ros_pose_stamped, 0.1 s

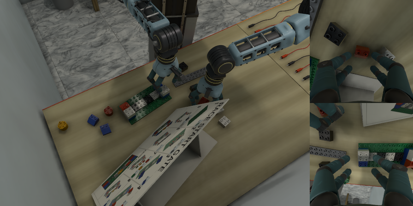R 239 -59 82, 0 0 -100, 56 -83 0, 50, tips 18 -33 131, 19 33 131, -19 33 131, -19 -33 131. L 312 85 30, 12 -7 -99, 46 89 0, 44, tips 19 30 131, 19 -30 131, -19 -30 131, -19 30 131. Base. Camera 715 -125 792, -48 3 -88, 6 100 0
right_pose: {position: {x: 0.2393, y: -0.0590, z: 0.0815}, orientation: {x: 0.956, y: 0.293, z: -0.001, w: 0.001}}
right_gripper: {position: 0.0502}
right_thumb: {thumb_x: 0.0181, thumb_y: -0.0330, thumb_z: 0.1305}
right_index: {index_x: 0.0186, index_y: 0.0334, index_z: 0.1307}
right_middle: {middle_x: -0.0186, middle_y: 0.0325, middle_z: 0.1312}
right_ring: {ring_x: -0.0186, ring_y: -0.0328, ring_z: 0.1307}
left_pose: {position: {x: 0.3116, y: 0.0854, z: 0.0299}, orientation: {x: 0.235, y: 0.969, z: -0.018, w: 0.068}}
left_gripper: {position: 0.0435}
left_thumb: {thumb_x: 0.0186, thumb_y: 0.0298, thumb_z: 0.1313}
left_index: {index_x: 0.0186, index_y: -0.0299, index_z: 0.1310}
left_middle: {middle_x: -0.0186, middle_y: -0.0301, middle_z: 0.1309}
left_ring: {ring_x: -0.0186, ring_y: 0.0300, ring_z: 0.1309}
base: {forward: 0.0000, left: 0.0000, turn_left: 0.000}

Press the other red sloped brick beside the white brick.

right_pose: {position: {x: 0.2392, y: -0.0590, z: 0.0815}, orientation: {x: 0.956, y: 0.293, z: -0.001, w: 0.001}}
right_gripper: {position: 0.0499}
right_thumb: {thumb_x: 0.0181, thumb_y: -0.0329, thumb_z: 0.1305}
right_index: {index_x: 0.0186, index_y: 0.0338, index_z: 0.1306}
right_middle: {middle_x: -0.0186, middle_y: 0.0320, middle_z: 0.1310}
right_ring: {ring_x: -0.0186, ring_y: -0.0331, ring_z: 0.1308}
left_pose: {position: {x: 0.3114, y: 0.0851, z: 0.0262}, orientation: {x: 0.235, y: 0.969, z: -0.019, w: 0.069}}
left_gripper: {position: 0.0441}
left_thumb: {thumb_x: 0.0186, thumb_y: 0.0300, thumb_z: 0.1313}
left_index: {index_x: 0.0186, index_y: -0.0307, index_z: 0.1312}
left_middle: {middle_x: -0.0186, middle_y: -0.0294, middle_z: 0.1312}
left_ring: {ring_x: -0.0186, ring_y: 0.0307, ring_z: 0.1312}
